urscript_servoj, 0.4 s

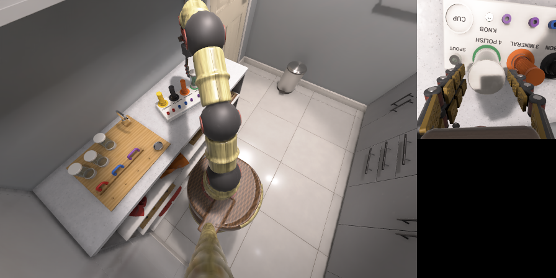R joints 44 28 20 66 0 66 146, 536 -479 162, 0 0 -100, 17 99 0, 67. Torso joints 174. Base. Camera 11 134 795, 25 -37 -89, -83 -55 0
servoj([0.7593, 0.4831, 0.3490, 1.1561, 0.0008, 1.1486, 2.5549])
rq_move(125)
set_torso([0.174])
set_base([0.000, 0.000, 0.0000])

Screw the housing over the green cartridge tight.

servoj([0.7590, 0.4843, 0.3498, 1.1566, 0.0008, 1.1478, 1.6470])
set_base([0.000, 0.000, -0.0001])
